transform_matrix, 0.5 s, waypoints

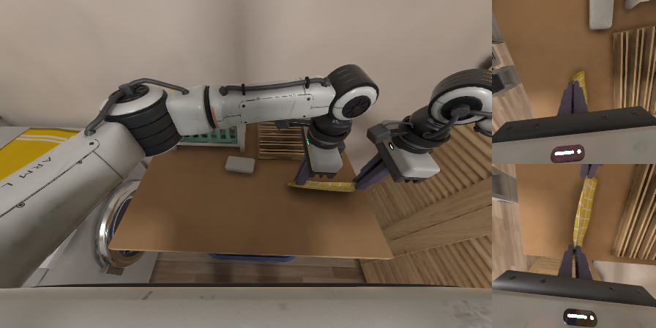R 380 -313 80, 5 0 -100, 100 -6 5, 7. L 392 -152 80, 5 0 -100, 100 -6 5, 3. Base. Head 0 52. Camera 145 0 466, 62 0 -79, 0 -100 0
right matrix: 0.059 0.997 0.054 0.380 0.998 -0.059 -0.002 -0.313 0.001 0.054 -0.999 0.080; gripper: 0.007
left matrix: 0.061 0.997 0.053 0.392 0.998 -0.061 -0.005 -0.152 -0.001 0.053 -0.999 0.080; gripper: 0.003
base: 0.000 0.000 0.000
head: 0.000 0.908

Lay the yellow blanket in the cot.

right matrix: 0.065 0.993 0.098 0.401 0.998 -0.065 -0.004 -0.271 0.003 0.098 -0.995 0.134
left matrix: 0.061 0.994 0.096 0.411 0.998 -0.060 -0.009 -0.108 -0.004 0.096 -0.995 0.135; gripper: 0.000
